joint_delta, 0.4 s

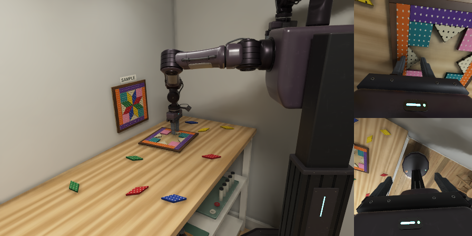R joints 164 12 -108 109 -57 68 -164, 306 27 471, 0 0 -100, 0 -100 0, 110. L joints 74 81 -102 82 -62 2 158, 388 541 28, 0 -1 -100, -92 39 0, 39. Torso joints 765. Base. Camera -807 433 528, 94 8 -33, 7 -100 -4

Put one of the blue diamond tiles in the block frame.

R500500499500500500499500 L510478510492479490500500 B500500500
